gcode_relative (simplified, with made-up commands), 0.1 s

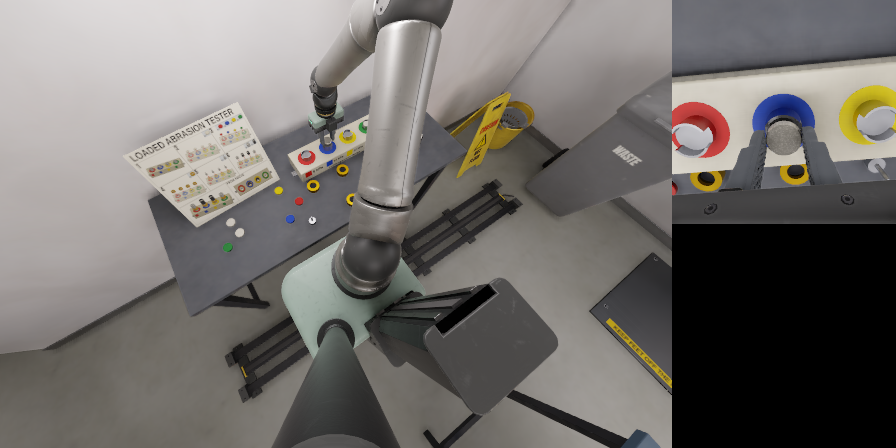R 506 -172 100, 0 0 -100, 0 -100 0, 32. Base. Camera -20 120 755, 31 -20 -93, -53 -85 0

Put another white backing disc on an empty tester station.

G91 G1 X0.5 Y0.6 Z-4.3 A0.0 B0.0 C0.0 S30.4
